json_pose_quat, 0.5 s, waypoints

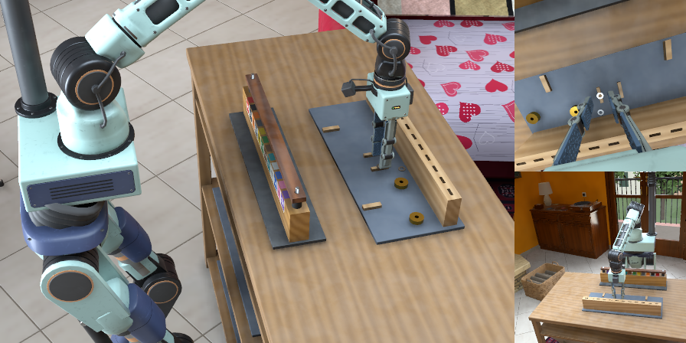R 626 -17 55, 0 0 -100, -1 100 0, 35. Base. Camera 57 -1341 1169, 17 76 -63, 97 -23 -1
{"arm": {"position": [0.626, -0.017, 0.055], "rotation": [0.002, -0.006, 1.000, -0.001], "gripper": 0.035}, "base": [0.000, 0.000, 0.000]}

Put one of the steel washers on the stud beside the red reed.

{"arm": {"position": [0.625, -0.017, 0.034], "rotation": [0.001, -0.010, 1.000, 0.000]}}
